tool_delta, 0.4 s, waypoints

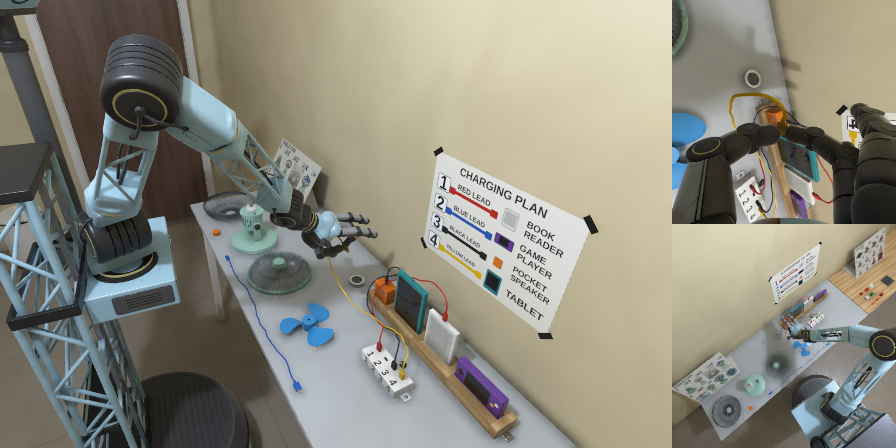R 43 695 1025, 57 70 42, 74 -67 12, 5, tips 0 -17 158, 30 95 176, 0 11 162, -30 95 176. Base. Camera 940, 1 52 86, 100 -2 0

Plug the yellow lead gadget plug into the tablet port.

R460519493488499550495t500519487i500500500m500472480r500500500 B500500500
